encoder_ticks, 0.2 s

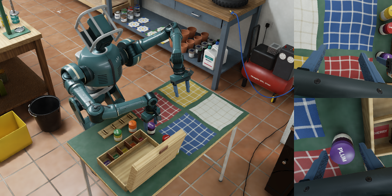R joints 85 11 -85 81 -95 93 -111, 477 8 61, -1 1 -100, 1 -100 -1, 66. L joints 132 44 -122 99 -73 70 -142, 523 217 223, 34 -6 -94, -18 -98 0, 70. Torso joints 265. Base. Camera 1367 -840 1333, -56 51 -65, 68 73 0
3013,2172,1081,2972,966,3105,788,66,3554,2548,658,3176,1213,2840,427,70,265,0,0,2048

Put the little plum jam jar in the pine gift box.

3013,2172,1081,2972,966,3105,787,26,3554,2548,658,3176,1213,2840,427,70,265,0,0,2048
